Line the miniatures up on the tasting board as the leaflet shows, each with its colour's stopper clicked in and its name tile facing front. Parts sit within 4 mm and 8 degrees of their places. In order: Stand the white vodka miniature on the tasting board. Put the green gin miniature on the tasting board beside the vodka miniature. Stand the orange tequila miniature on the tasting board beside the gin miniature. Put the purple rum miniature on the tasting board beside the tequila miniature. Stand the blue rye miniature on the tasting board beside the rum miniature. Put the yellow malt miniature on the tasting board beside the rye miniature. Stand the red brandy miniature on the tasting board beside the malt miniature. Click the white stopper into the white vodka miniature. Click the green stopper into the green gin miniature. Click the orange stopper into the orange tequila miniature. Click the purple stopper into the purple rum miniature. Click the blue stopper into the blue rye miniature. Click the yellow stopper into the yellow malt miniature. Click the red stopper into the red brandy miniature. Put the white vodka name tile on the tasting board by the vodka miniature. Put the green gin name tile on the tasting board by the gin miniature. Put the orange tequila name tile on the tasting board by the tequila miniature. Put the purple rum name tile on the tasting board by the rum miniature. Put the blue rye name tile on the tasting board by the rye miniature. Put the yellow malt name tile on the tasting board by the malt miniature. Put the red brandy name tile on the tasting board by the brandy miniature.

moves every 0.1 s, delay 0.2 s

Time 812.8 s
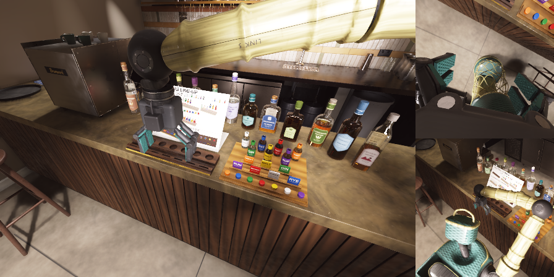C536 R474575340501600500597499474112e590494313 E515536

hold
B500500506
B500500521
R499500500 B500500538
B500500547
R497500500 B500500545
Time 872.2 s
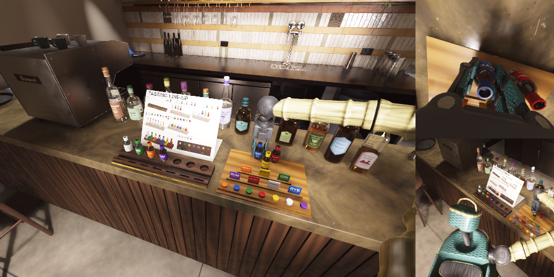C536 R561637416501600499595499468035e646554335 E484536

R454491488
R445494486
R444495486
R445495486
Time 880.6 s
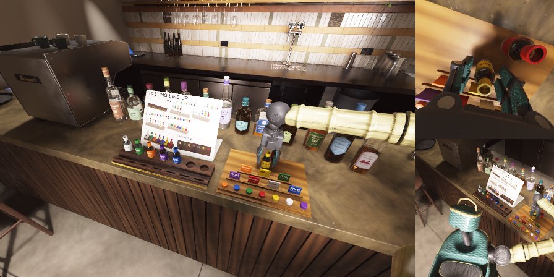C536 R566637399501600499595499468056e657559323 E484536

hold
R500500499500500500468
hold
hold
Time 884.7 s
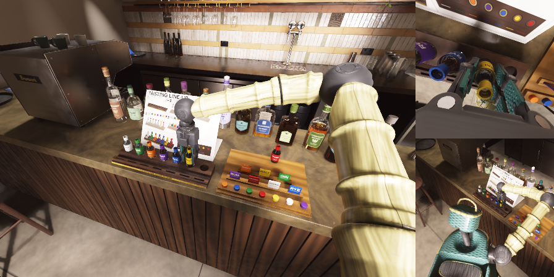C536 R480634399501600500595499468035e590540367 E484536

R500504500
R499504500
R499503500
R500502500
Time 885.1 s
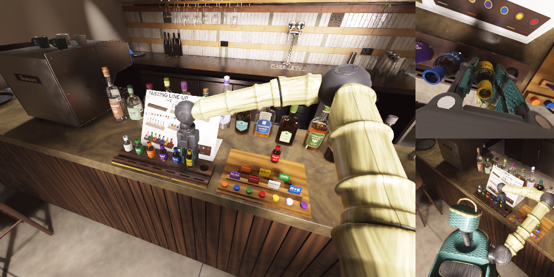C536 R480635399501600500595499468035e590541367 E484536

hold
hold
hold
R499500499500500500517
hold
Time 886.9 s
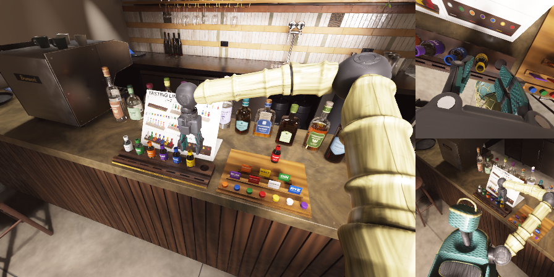C536 R487614398501600501595499468056e599532361 E484536

R555501497
R555503501e547514478
R555503505e543516478
R554503509
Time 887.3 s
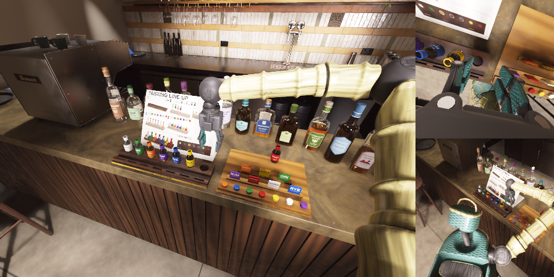C536 R509613396500600500595500468056e619535352 E484536

R554502510
R554502510
R553502510
R553502510
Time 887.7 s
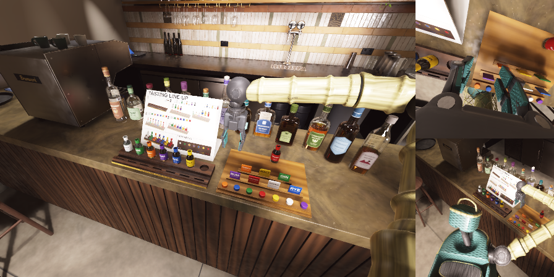C536 R535614401500600500595500468056e636542341 E484536

R553501510
R554502510
R553502511
R551501510
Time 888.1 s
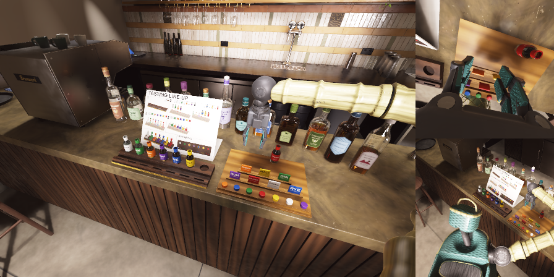C536 R555614405500600499595500468056e649548330 E484536

R546501509e517515482
R539502507e514514485
R528506505500500499500e509510490
R518509504e505508495
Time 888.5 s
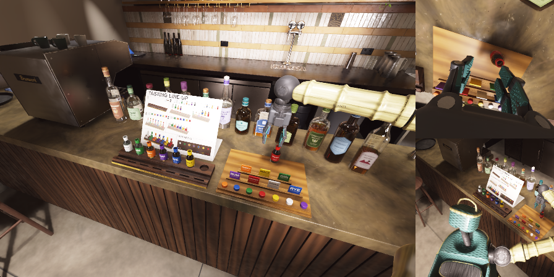C536 R577616409500600499595500468056e657555321 E484536

R508510502
R502508500500500499500
R499504499
hold
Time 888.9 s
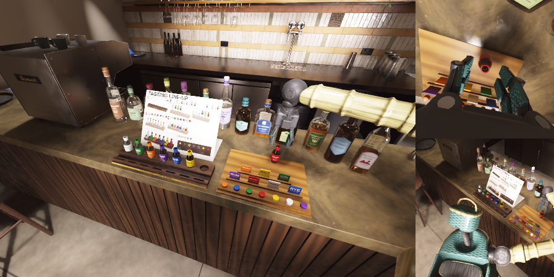C536 R580620410501600499595499468056e659557319 E484536

hold
hold
R499506500
R499514500
R500525500
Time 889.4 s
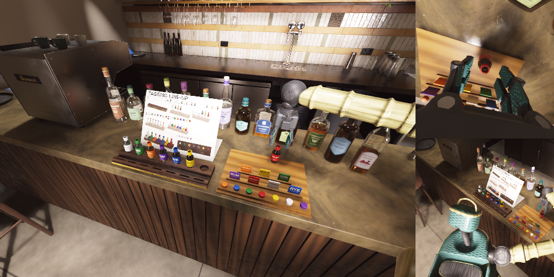C536 R580620410501600499595499468056e659558320 E484536

R500532500
R500530499
R499523499
R499515499
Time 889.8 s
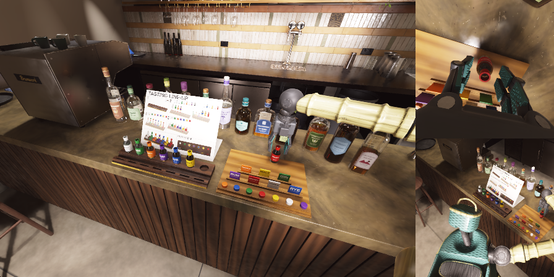C536 R580631410501600499595498468056e658560321 E484536

R499509499
R499504500
hold
hold
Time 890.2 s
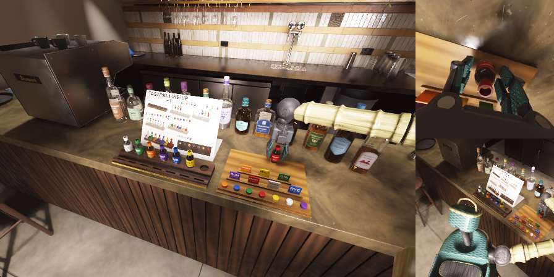C536 R580638410501600499595498468056e658561321 E484536

R499499499500500500468
hold
hold
hold
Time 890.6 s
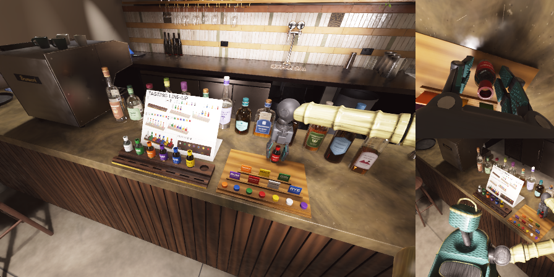C536 R580638410501600499595499468044e658561321 E484536

hold
hold
R496492499
R490485498
R472485495
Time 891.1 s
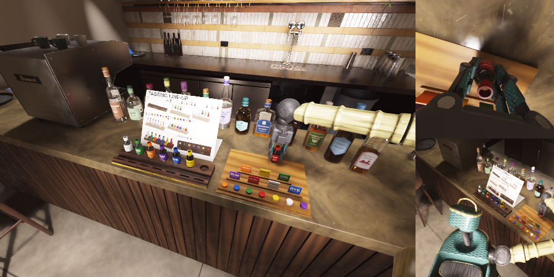C536 R580638410501600499595499468035e658560321 E484536

R455490491
R445493490
R443493489
R444493489e475489526
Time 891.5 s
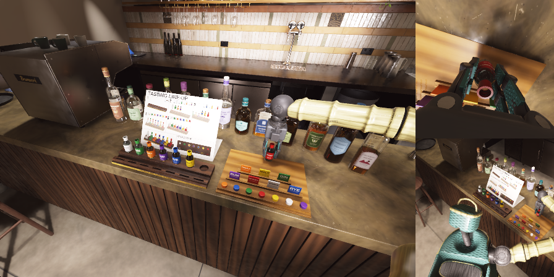C536 R566633407502600499595498468035e651555328 E484536

R445494488e473489526
R445495489
R444494490
R443493489
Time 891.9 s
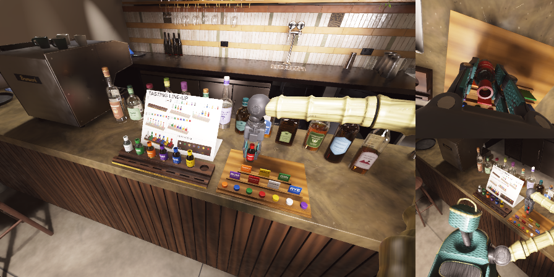C536 R540630402502600499595498468035e639549340 E484536

R444493489
R445494489
R447495490e462491523
R451495490
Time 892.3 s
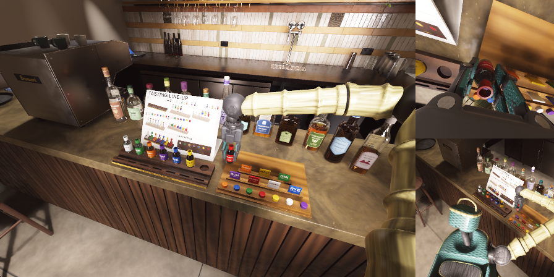C536 R519628398502600499595498468035e623542352 E484536

R458496491
R469501494501500501500
R480507496
R491509498
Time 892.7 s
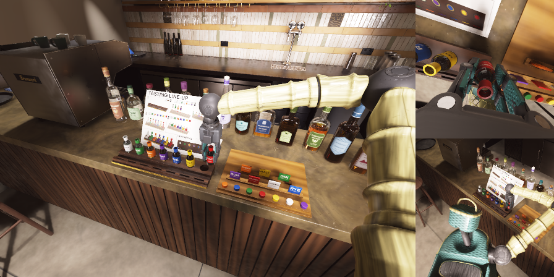C536 R500626394502600499595498468035e609539359 E484536

R498508500
R500504500
hold
hold
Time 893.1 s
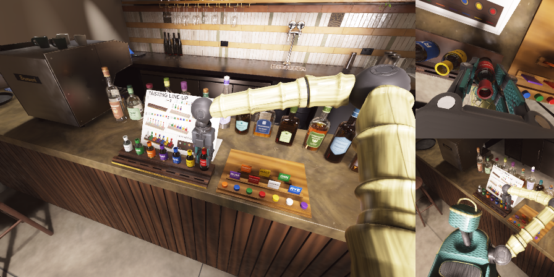C536 R496630394501600500595499468035e607540360 E484536

hold
R500501500
R500503499
R499504499
R499504499
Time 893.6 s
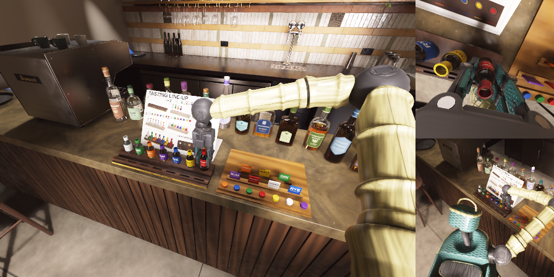C536 R496631394501600500595499468035e607540360 E484536

R500504500
R500504500
R500504500
R499505499
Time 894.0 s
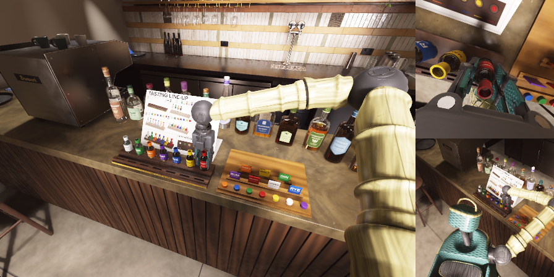C536 R496633394501600500595499468035e606541361 E484536

R499505499
R500504500
R500503500
R500503500
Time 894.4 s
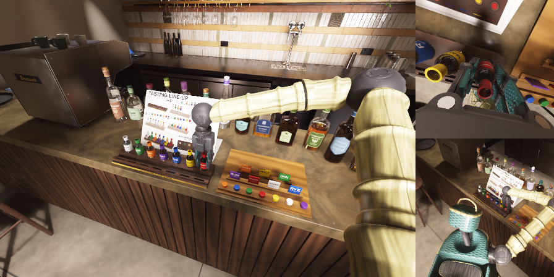C536 R496635393501600500595499468035e606542361 E484536

hold
hold
hold
R499500499500500500517
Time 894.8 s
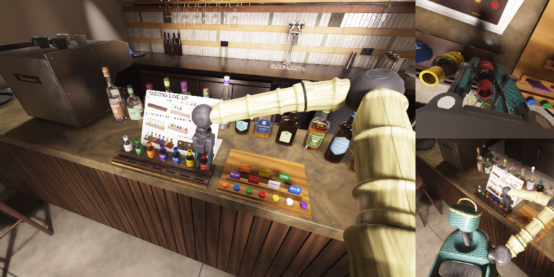C536 R496636394501600500595499468035e606542361 E484536

hold
hold
R500499500
hold
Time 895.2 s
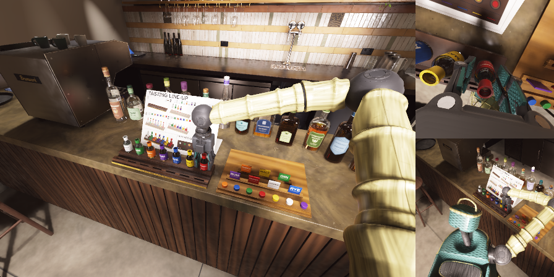C536 R496636393501600500595499468053e606542361 E484536

hold
hold
R500491499
R500480499
R500464499
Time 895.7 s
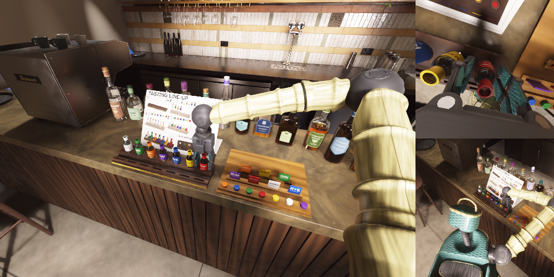C536 R496635393501600500595499468053e606542361 E484536

R503454496500500500488
R513457485e520486484
R525470474e531494480
R535488467
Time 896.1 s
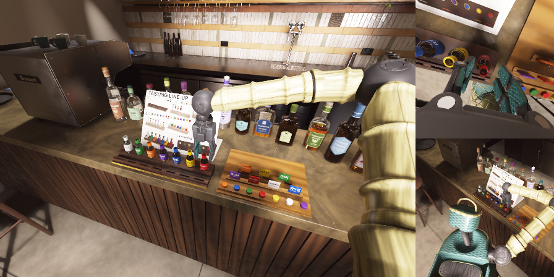C536 R500617389501600500595499468041e612535356 E484536

R540502465
R543510466
R545512470
R548512474
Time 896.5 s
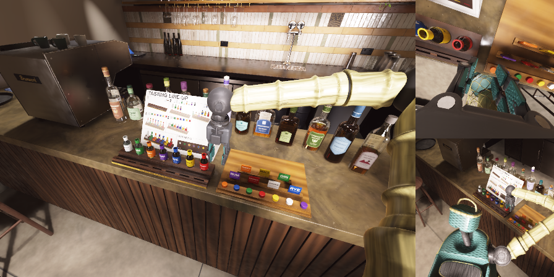C536 R517617375500600500595500468041e629537345 E484536

R551512477
R551512478499501499500
R551512479
R551512479499500499500
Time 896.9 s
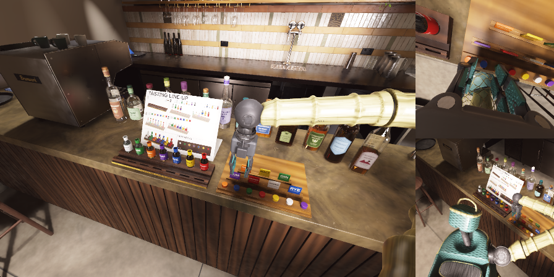C536 R538622366500600500595500468041e649547329 E484536

R551512479
R550512478
R549512479
R544511481
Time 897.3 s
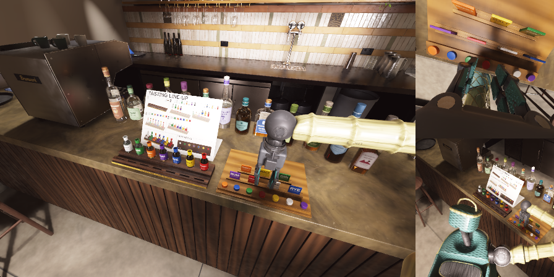C536 R557626358500600500595500468041e667563308 E484536

R538510484
R528511489
R518513493
R508513496
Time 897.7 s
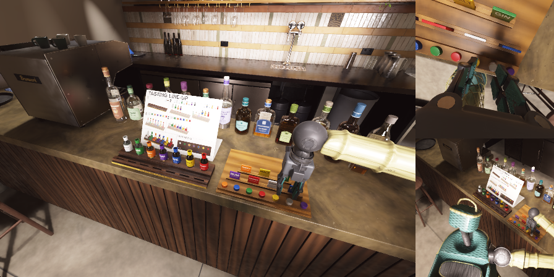C536 R574631351500600500595500468041e676580288 E484536

R502510498
hold
hold
hold
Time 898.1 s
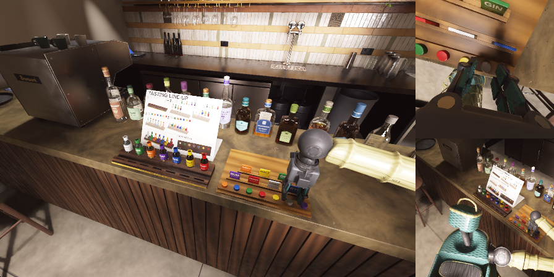C536 R576634350501600499595499468041e677583285 E484536

R500505500
R500511500
R500515500
R500515500
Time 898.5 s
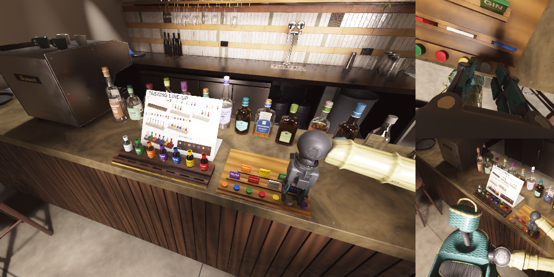C536 R576637350501600499595499468041e677583285 E484536

R500512499
R500507500500500499500
hold
R499500500
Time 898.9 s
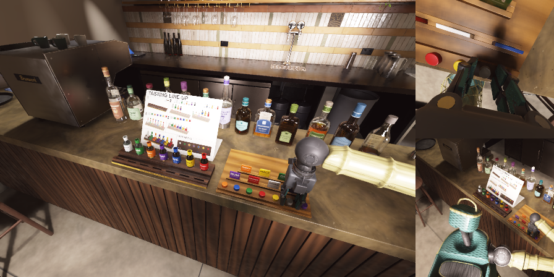C536 R576642350501600499595498468041e676583285 E484536

R499500499500500500472
hold
hold
hold
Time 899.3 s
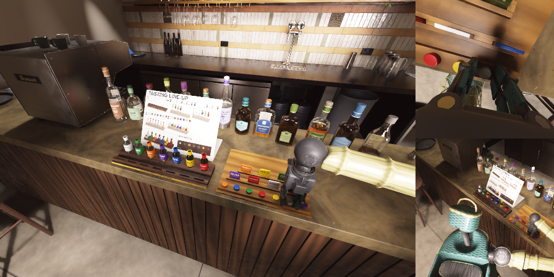C536 R576642350502600499595498468021e676583286 E484536

hold
hold
R499490500
R496480501
R483474505
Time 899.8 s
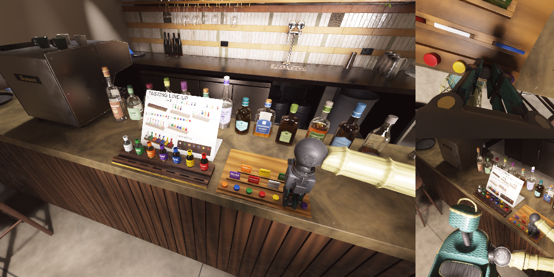C536 R576642350502600499595498468021e676583286 E484536

R467474511
R454481516
R447488518e470455560
R445492518500500501500e464458559
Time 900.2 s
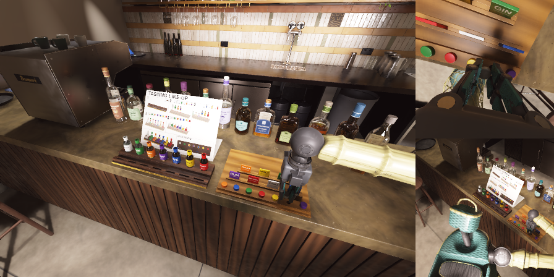C536 R567632354502600499595498468021e670569301 E484536

R445494518e460461556
R446493519
R445493518
R445493518
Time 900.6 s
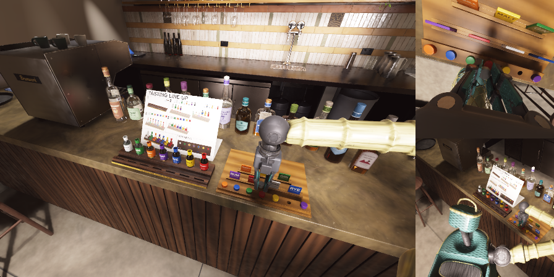C536 R544628361503600498595497468021e653552326 E484536

R445493518
R445494518
R445493519e450485535
R446493519
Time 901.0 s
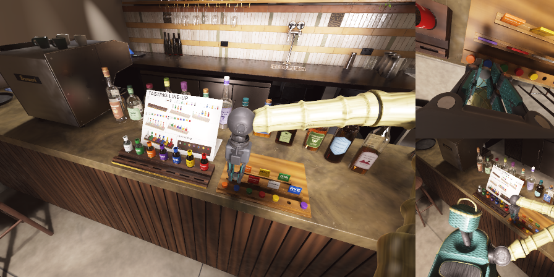C536 R518625370502600498595497468021e631540345 E484536

R446494520
R446494521
R446493521
R447493522501500501500
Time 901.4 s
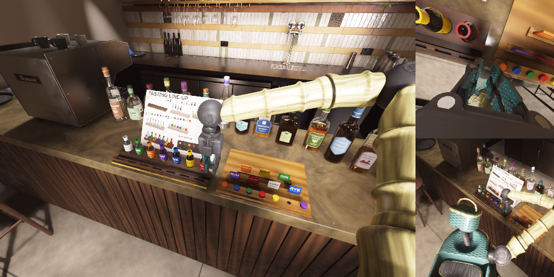C536 R498623377502600498595497468021e608534358 E484536

R448494524
R449494525
R449493526
R449493526
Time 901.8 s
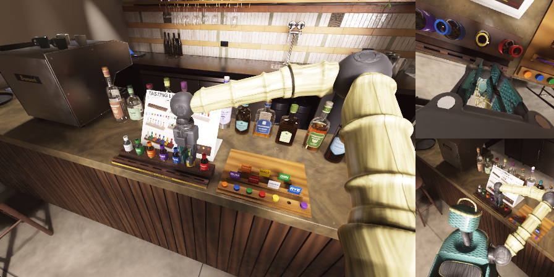C536 R475620387502600499595497468021e586532366 E484536

R449494527
R450494527
R450494528
R450494528
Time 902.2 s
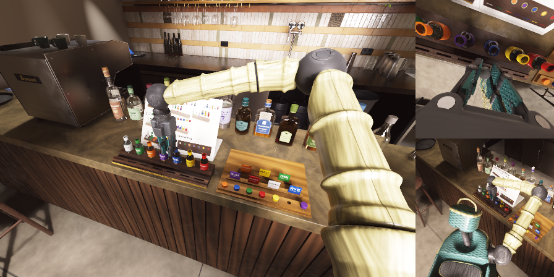C536 R453617398502600498595497468021e563533370 E484536

R449494528
R450494527
R450494527
R450494528
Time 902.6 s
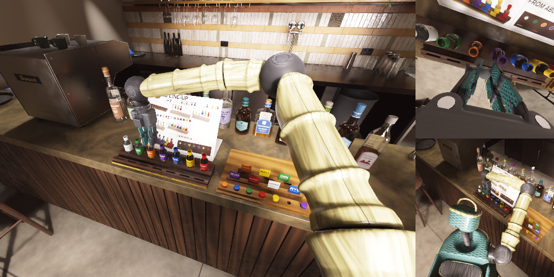C536 R432615409502600498595497468021e540537371 E484536

R452494527
R456495525
R462497522
R472502517
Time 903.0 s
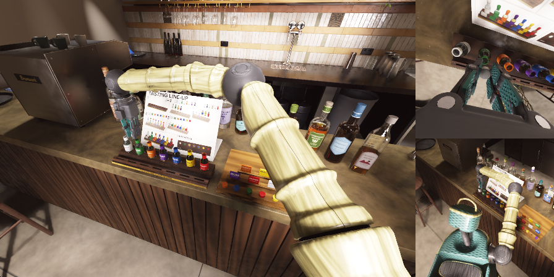C536 R408612421502600498595498468021e515543368 E484536

R482508511
R492510507
R499509504
hold
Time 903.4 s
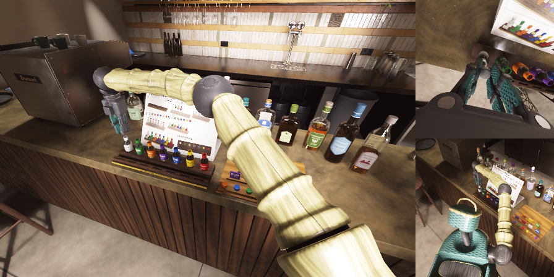C536 R399613425502600499595498468021e502549365 E484536

R501501500
hold
hold
hold
